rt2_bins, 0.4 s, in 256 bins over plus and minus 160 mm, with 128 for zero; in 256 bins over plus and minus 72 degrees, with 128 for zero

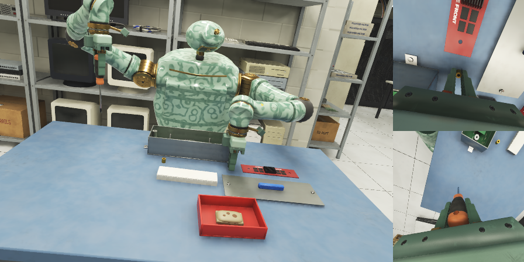R 430 -343 275, 1 0 -100, 80 60 1, 31. L 525 147 14, 0 0 -100, 100 1 0, 13. Base. Camera 1376 -26 463, -93 4 -36, 0 99 12

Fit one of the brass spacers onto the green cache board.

0 128 128 128 128 128 128 255 127 127 178 128 128 128 238 128 128 128
